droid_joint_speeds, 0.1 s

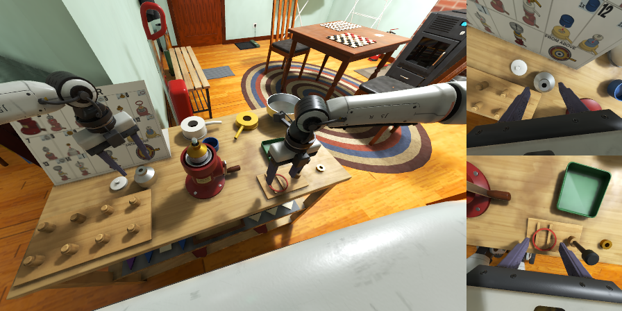R joints 96 61 -111 124 -96 75 -120, 364 -250 55, 0 1 -100, 6 -100 -1, 79. L joints 99 38 -109 86 -82 78 -100, 522 218 94, 0 0 -100, 56 -83 0, 75. Torso joints 267. Base. Head -15 52. Camera 143 -20 519, 60 -16 -78, -26 -96 0

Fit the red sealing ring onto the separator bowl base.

[0.00, 0.01, 0.00, 0.00, 0.00, 0.00, -0.01, 0.38, 0.00, 0.00, 0.00, -0.01, 0.00, 0.00, -0.01, 0.41, -0.001, 0.000, 0.000, 0.00, 0.00, 0.00]
